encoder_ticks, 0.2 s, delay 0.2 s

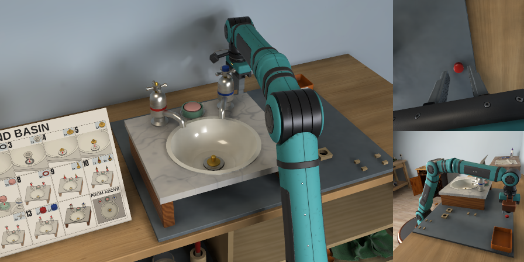R joints 5 24 73 0 83 78, 898 -76 52, 0 0 -100, 99 12 0, 36. Camera -496 402 924, 79 -18 -58, -25 -97 -3
2108,2326,2873,2049,2991,2936,36

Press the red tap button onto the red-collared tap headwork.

2106,2324,2893,2045,2966,2945,36
